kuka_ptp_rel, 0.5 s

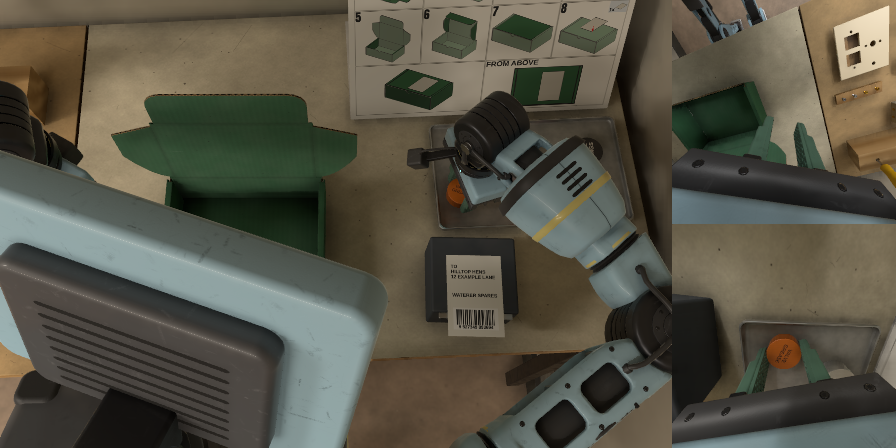R joints 124 61 -88 101 -88 92 -68, 521 -351 23, 0 1 -100, 95 30 1, 42. L joints 145 40 -82 110 -65 104 -136, 434 166 202, 0 -1 -100, 50 87 0, 30. Torso joints 327. Base. Camera 133 -169 978, 33 1 -94, 0 -100 -1

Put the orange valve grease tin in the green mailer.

R: PTP_REL {A1 6.23, A2 -1.32, A3 1.32, A4 0.47, A5 4.49, A6 5.83, A7 1.36}
R: GRIP(39.1)
L: PTP_REL {A1 -0.04, A2 0.08, A3 -0.01, A4 0.08, A5 -0.02, A6 -0.04, A7 -0.01}
